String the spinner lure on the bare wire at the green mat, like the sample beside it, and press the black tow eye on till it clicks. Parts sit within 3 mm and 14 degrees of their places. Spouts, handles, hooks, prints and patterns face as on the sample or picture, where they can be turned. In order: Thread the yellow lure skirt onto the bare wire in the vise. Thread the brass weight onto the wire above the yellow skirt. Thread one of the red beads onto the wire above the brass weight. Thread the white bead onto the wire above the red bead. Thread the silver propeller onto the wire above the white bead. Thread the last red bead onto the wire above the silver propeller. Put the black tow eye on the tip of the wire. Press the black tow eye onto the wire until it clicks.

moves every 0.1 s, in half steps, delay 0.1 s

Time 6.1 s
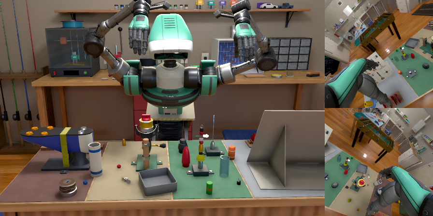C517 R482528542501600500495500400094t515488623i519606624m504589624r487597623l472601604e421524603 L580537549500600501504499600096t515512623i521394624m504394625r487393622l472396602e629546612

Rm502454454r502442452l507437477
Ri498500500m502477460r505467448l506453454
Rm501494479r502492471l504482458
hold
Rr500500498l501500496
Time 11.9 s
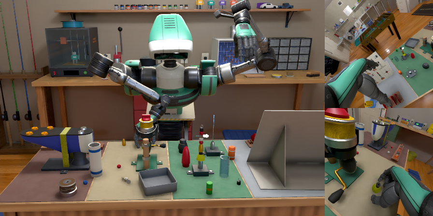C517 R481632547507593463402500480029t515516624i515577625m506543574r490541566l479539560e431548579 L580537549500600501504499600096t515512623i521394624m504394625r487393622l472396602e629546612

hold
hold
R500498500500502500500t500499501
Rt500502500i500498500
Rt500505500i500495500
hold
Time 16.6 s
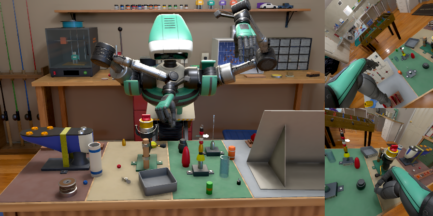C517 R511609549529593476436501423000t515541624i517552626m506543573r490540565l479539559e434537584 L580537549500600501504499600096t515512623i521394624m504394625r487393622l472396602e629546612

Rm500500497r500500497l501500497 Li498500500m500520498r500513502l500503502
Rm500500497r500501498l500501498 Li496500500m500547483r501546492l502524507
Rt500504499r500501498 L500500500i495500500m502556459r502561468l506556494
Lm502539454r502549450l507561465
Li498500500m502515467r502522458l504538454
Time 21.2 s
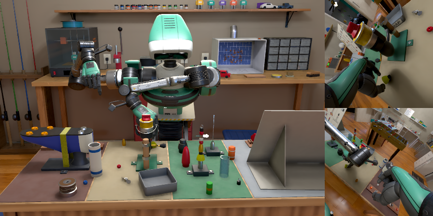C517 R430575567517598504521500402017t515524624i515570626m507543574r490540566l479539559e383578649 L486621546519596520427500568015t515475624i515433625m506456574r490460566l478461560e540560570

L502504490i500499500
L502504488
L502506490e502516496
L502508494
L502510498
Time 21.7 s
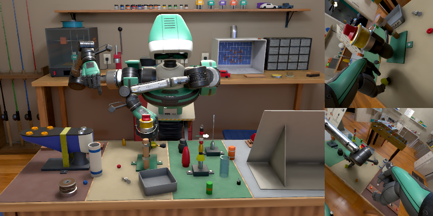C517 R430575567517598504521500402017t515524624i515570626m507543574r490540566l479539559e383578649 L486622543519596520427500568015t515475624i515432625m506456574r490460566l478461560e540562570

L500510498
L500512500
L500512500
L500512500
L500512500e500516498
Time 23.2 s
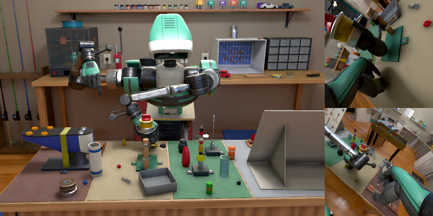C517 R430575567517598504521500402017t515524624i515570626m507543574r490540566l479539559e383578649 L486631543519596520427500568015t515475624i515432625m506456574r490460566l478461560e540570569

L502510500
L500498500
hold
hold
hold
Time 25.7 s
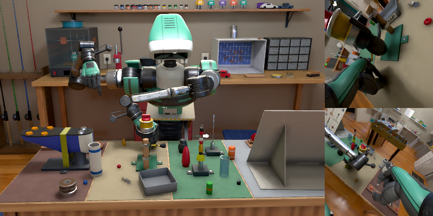C517 R430575567517598504521500402017t515524624i515570626m507543574r490540566l479539559e383578649 L487632543519596520427500568001t515466624i516443625m506456571r490460562l479461556e541571569

Li501509497m500500497r500500497l501499498
Lm500500497r500500497l501499498
L500498500
L500490500500500502500m500500497r500499497l500500498
L500480502498500504500e506482498
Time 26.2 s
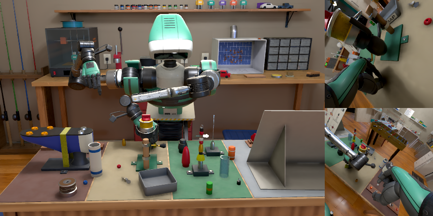C517 R430575567517598504521500402017t515524624i515570626m507543574r490540566l479539559e383578649 L487632543519596520427500568001t515465624i516442625m506456567r490460559l479460553e541571569

L498478502494504510500m500500497l500499498
L496484504492508516500t500499500i500501500m500499498r499499499l500499499
L494488506488512524500t500499500i500502500m500499499r499498500l500499500
L494492506484514532500t499504502i499496502m500501510r500501509l500502508
L494494506486512528500t500500502i500499502m500501511
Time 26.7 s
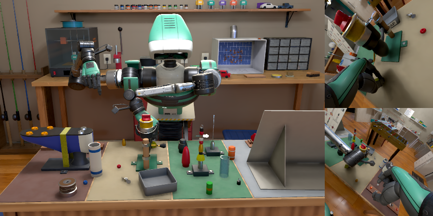C517 R430575567517598504521500402017t515524624i515570626m507543574r490540566l479539559e383578649 L485628544507599512432496573000t516460623i517447624m506455564r490458557l478459552e546568567

L496498502492506516500t500499501i500501501
Lt500496500i501504500
L500500500t500497499i500503499
Lt500493498i501507498m500500498r500500499l501500499
Lt501490497i502510497m500500497r500500497l501500497
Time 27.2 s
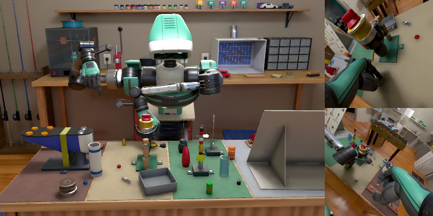C517 R430575567517598504521500402017t515524624i515570626m507543574r490540566l479539559e383578649 L484628544497600507435493576000t515459624i516447625m506456574r490460566l479461559e553567566

Lt500494498i501506498r500500498l501500498
L502500500502498494500t500501499i500499499m500500499
L502502498506496488500t500510500i498490500m500500502r500500502l500500502
L504502498510494480500t500515500i498484500m500500503
L504502498512492478500
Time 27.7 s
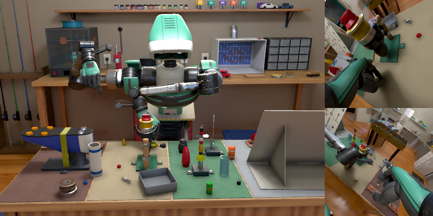C517 R430575567517598504521500402017t515524624i515570626m507543574r490540566l479539559e383578649 L485628544504599511433495574003t515467624i516440625m506456573r490460565l479461559e549567566

L504504500510492476500r500500501l500500501
L504506498508492480500i500498500
L504508500506496486500
L504510498504498494500
L502510500
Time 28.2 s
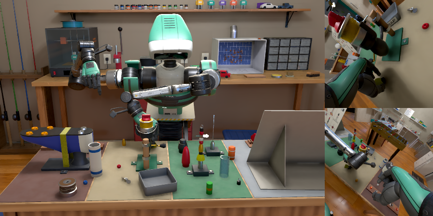C517 R430575567517598504521500402017t515524624i515570626m507543574r490540566l479539559e383578649 L486630544518597518429500571015t515474624i515432625m506456575r490460566l479461560e542569568

L500510500
L500510500
L500510500
L500506500
hold
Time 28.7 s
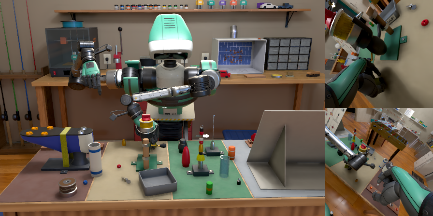C517 R430575567517598504521500402017t515524624i515570626m507543574r490540566l479539559e383578649 L486632544518597519429500570015t515474624i515432625m506456575r490460566l479461560e542570568

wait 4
L500500500t500498500i500503500
Lt500496500i500505500
Lt500496500
Lt500496500i500505500
Lt500497500i500505500
Lt500497500i501505500
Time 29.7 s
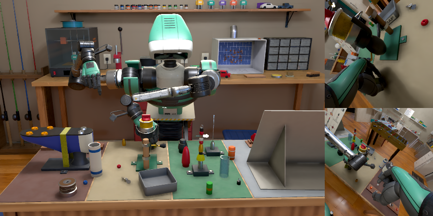C517 R430575567517598504521500402017t515524624i515570626m507543574r490540566l479539559e383578649 L486632544518597518429500570008t515470624i515437626m506456575r490460566l479461560e542571568

Lt500497500i501506500
Lt500497500i501506500
Lt500501500i500504499
Lt500496499i501505498m500500499l500500499
Lt501491497i502508496m500500497r500500497l500500498
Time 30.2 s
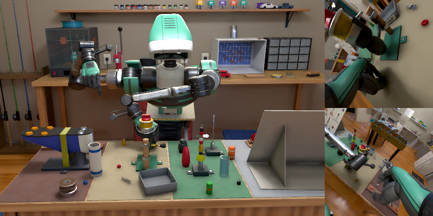C517 R430575567517598504521500402017t515524624i515570626m507543574r490540566l479539559e383578649 L486632544518597518429500570003t515468624i516443626m506456575r490460566l479461560e542571568

Li501506498l501500497
Lt500495499i500503499m500500497r500500497
Lm500500497r500500497l501499497
Li500505498m500500497
Lt501496499m500500497r500499498
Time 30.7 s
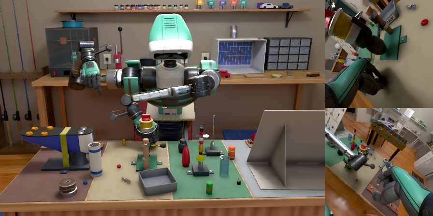C517 R430575567517598504521500402017t515524624i515570626m507543574r490540566l479539559e383578649 L486632544518597518429500570003t515467624i516443625m506456570r490460562l479461556e542571568

hold
hold
L502496500i500503499m500500499r499499499l500499499
L502492500
L500486500
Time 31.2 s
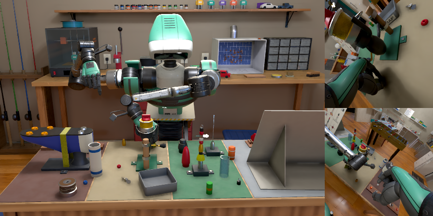C517 R430575567517598504521500402017t515524624i515570626m507543574r490540566l479539559e383578649 L486632544518597519429500570003t515468624i516444625m507456568r490459560l479460555e542571568

L498482502498502502500t500495499
L498482504494504510500t500497499
L496486504490508518500i500503500
L494490504488512526500t500498499i501504499m500500499r500499499
L494494504488512524500t499500501i500500501m500500507r500501506l500502506
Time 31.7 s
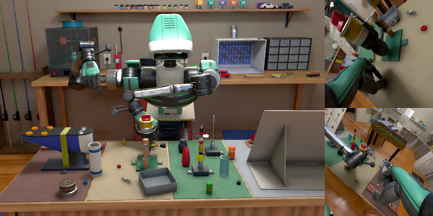C517 R430575567517598504521500402017t515524624i515570626m507543574r490540566l479539559e383578649 L486629544512598514431498572000t516463623i517447624m507456567r490459560l479459554e545569567

L498496504492506516500t499500502i500500502
hold
Lt500497501i500503500r500500502
Lt500498500i500501500
Lt500505500i499491500
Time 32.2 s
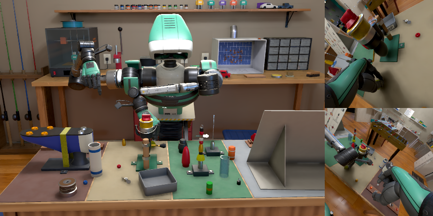C517 R430575567517598504521500402017t515524624i515570626m507543574r490540566l479539559e383578649 L484628544501600508435495576000t515462625i517448626m507456574r490460566l478461560e551568566

Lt500511499i498485500
Lt500516500i499481500
Lt500516500i499483500
hold
hold
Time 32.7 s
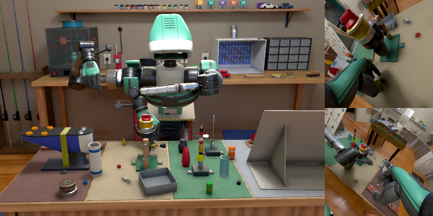C517 R430575567517598504521500402017t515524624i515570626m507543574r490540566l479539559e383578649 L484628544501600508435495576019t515476625i515429626m507456574r490460566l478461560e551568566

hold
hold
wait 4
L500498500502498496500
L500498500506496492500
L498500500510494484500
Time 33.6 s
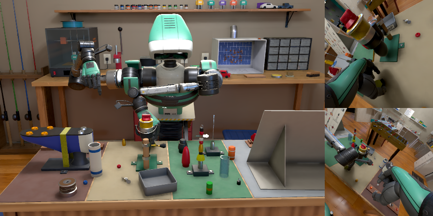C517 R430575567517598504521500402017t515524624i515570626m507543574r490540566l479539559e383578649 L484628544502600509435495576026t515482625i515424626m507456574r490460566l478461560e551568566

L498500500516492478500
L498500500520490472500e440496519
L500502500522488470500e432482527
L500500500518488474500e434472531
L500500502514490480500e446478529
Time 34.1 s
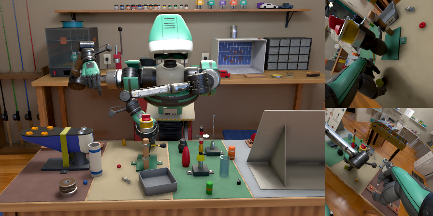C517 R430575567517598504521500402017t515524624i515570626m507543574r490540566l479539559e383578649 L485628545522594526428498569026t515482625i515424626m507456574r490460566l478461560e536566571

L504502506508494488500
L510506512504498494500
L514510516502500498500
L514510516
L510512514
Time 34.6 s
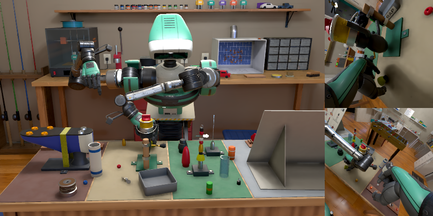C517 R430575567517598504521500402017t515524624i515570626m507543574r490540566l479539559e383578649 L487629547528591532425500566026t515482625i515424626m507456574r490460566l478461560e533565573

L506514508
L504512504
hold
L500500500
hold
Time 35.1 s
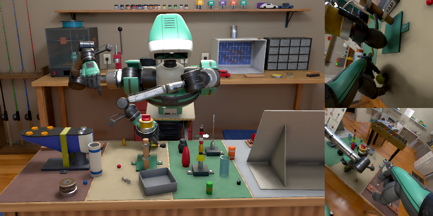C517 R430575567517598504521500402017t515524624i515570626m507543574r490540566l479539559e383578649 L488632549528591532425500566026t515482625i515424626m507456574r490460566l478461560e535566572

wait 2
L500500498t500495500i500505500
Lt500493500i500507500
Li500507500
Lt500495500i500507500
Lt500495500i500507500
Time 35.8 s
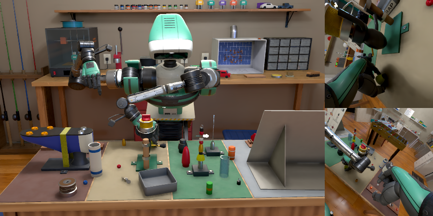C517 R430575567517598504521500402017t515524624i515570626m507543574r490540566l479539559e383578649 L488632549528591532425500566017t515475625i515431626m507456574r490460566l478461560e535566572

Li501507500
Lt500495500
Lt500496499i501506498l500500499
Lt501492498i501510497m500501498r500500498l501500498
Lt501488496i501513495m500500497r500500497l501500497
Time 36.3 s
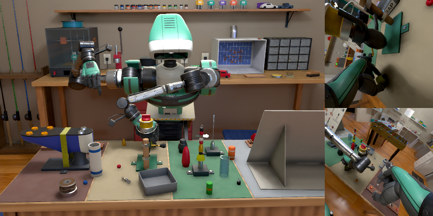C517 R430575567517598504521500402017t515524624i515570626m507543574r490540566l479539559e383578649 L488632549528591532425500566012t515473625i516436626m507456574r490460566l478461559e535566572

Li501512496m500500497r500500497
Lt501486496i502513496m500500497r500500497l501500497
Li502512497m500500497r500500497
Lt501487497m500500497r500500497l501499498
Lm500500497r500500497l500500498
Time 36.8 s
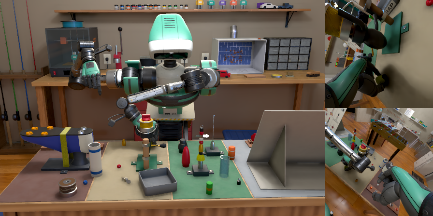C517 R430575567517598504521500402017t515524624i515570626m507543574r490540566l479539559e383578649 L488632549528591532425500566011t515472624i515437626m507456569r490460561l479461555e535566572

hold
Lt502487497m500500497r500499497l500500498
hold
L500494502m500500497l500499498
L500488502
L500482500498502502500m500499498r500499499l500499499
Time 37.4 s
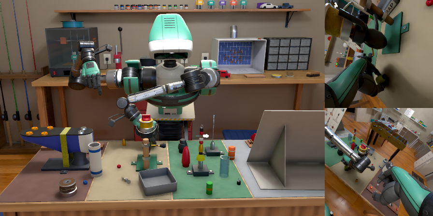C517 R430575567517598504521500402017t515524624i515570626m507543574r490540566l479539559e383578649 L488631549528591532425500566011t515472624i515437626m507456564r490459557l479460552e535566572

L498480500496504506500
L496484500492506514500
L494490500488510522500r499499499l500499499e540496482
L494494498486514528500e554510477
L492496498484516530500e560528475
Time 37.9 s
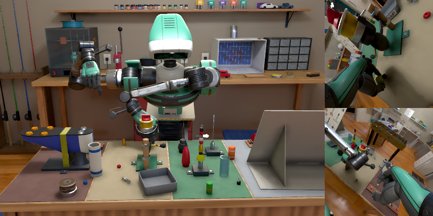C517 R430575567517598504521500402017t515524624i515570626m507543574r490540566l479539559e383578649 L487628548519595524429496571011t515472624i515437626m507455563r490458556l478459551e540563570

L492498498482516532500e562524479
L490500500482518534500e558508485
L490498498482518534500e556488491
L492500500482518534500e554488493
L492502498482516534500
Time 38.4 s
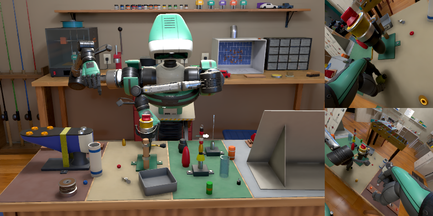C517 R430575567517598503521500402017t515524624i515570626m507543574r490540566l479539559e383578649 L483628547494600508443490581011t515472624i515437626m507455563r490458556l478458551e554566566

L492502498482516534500
L492502496482516534500e556520495
L492502498482518534500
L492502498482518534500
L492502496480516534500
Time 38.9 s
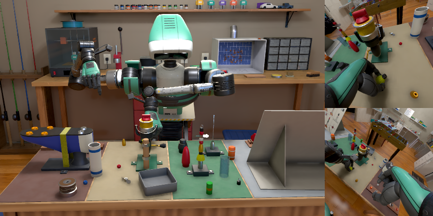C517 R430575567517598504521500402017t515524624i515570626m507543574r490540566l479539559e383578649 L480629546466594495459490591011t515472624i515437626m507455563r490458556l478458551e568568564

L492504496480516532500
L490504496482516532500
L490504496482518532500
L492504496484516532500
L494502498486514528500e536522508
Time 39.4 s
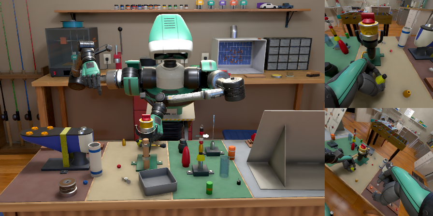C517 R430575567517598504521500402017t515524624i515570626m507543574r490540566l479539559e383578649 L476629545441580488475496597011t515472624i515437626m507455563r490458556l478458550e580574565

L496502498490510520500
L496500500492506512500
hold
L500500500
hold
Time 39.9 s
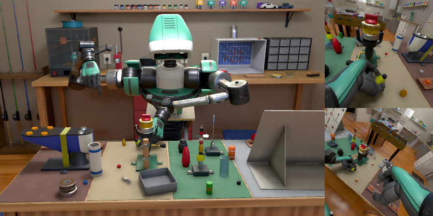C517 R430575567517598504521500402017t515524624i515570626m507543574r490540566l479539559e383578649 L475629544430571486481500598011t515472624i515437626m507455563r490458556l478458550e586578566

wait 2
L500502500
L500506500
L500510500
L500510500
L500510500
L500510500
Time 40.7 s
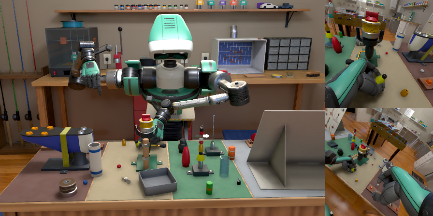C517 R430575567517598504521500402017t515524624i515570626m507543574r490540566l479539559e383578649 L475631544431571486481500598011t515472624i515437626m507455563r490458556l478458550e586579566

L500508502
L500504502
hold
L500498500
hold
